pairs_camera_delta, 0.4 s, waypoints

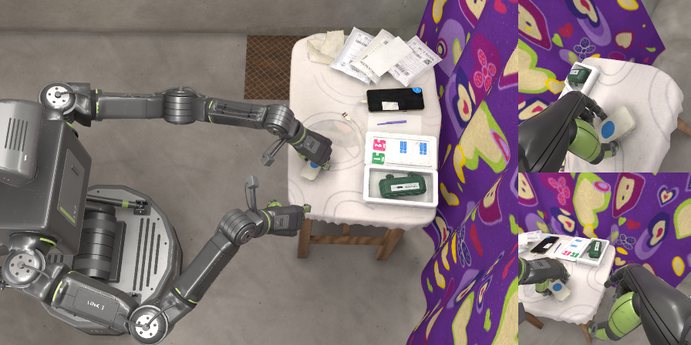R 79 83 1558, 11 -19 98, 99 11 -9, 45, tips 15 6 124, 15 87 125, 6 44 74, -10 41 66, -21 39 60. L 159 -28 1726, 13 23 97, -86 -45 22, 25, tips 16 -19 124, 16 -73 125, 6 -45 62, -10 -43 56, -22 -42 51. Camera 1610, -3 -38 -92

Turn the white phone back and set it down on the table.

R: position x=+0 y=+0 z=+0 grip=-1 thumb thumb_x=+0 thumb_y=+0 thumb_z=+0 index index_x=+0 index_y=+0 index_z=+0 middle middle_x=+0 middle_y=+0 middle_z=+0 ring ring_x=+0 ring_y=+0 ring_z=+0 little little_x=+0 little_y=+0 little_z=+0 | L: position x=+5 y=-3 z=+3 rotation rx=+10.4 ry=+10.2 rz=+6.1 grip=-15 thumb thumb_x=+1 thumb_y=-22 thumb_z=-5 index index_x=+3 index_y=+21 index_z=-5 middle middle_x=+0 middle_y=+1 middle_z=+0 ring ring_x=+0 ring_y=+0 ring_z=+0 little little_x=+0 little_y=+0 little_z=+0
